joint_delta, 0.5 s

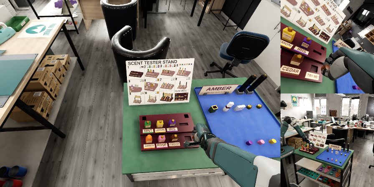R joints -68 24 127 -8 -1, 232 463 112, 1 0 -100, 37 93 1, 11, tips 14 35 123, 22 60 125, 3 61 125. Torso joints 692. Base. Head 87 53. Camera -56 248 776, 3 61 -80, 100 -5 0

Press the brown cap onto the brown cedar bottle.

R398468504531505490t506526489i498480492m501490496 B500500500
